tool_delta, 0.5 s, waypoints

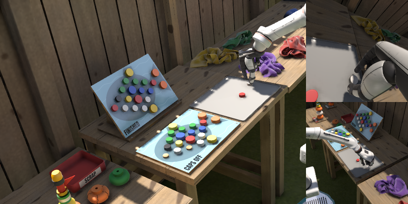R 354 896 1771, 0 100 -1, -25 0 97, 21, tips 21 37 177, 22 96 178, 9 62 105, -14 57 94, -30 55 85. Base. Camera 1764, -8 47 88, 99 16 0

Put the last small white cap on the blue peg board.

R490507503499499502499t500500500i499499500m500500500r500500500l500500500 B500500500
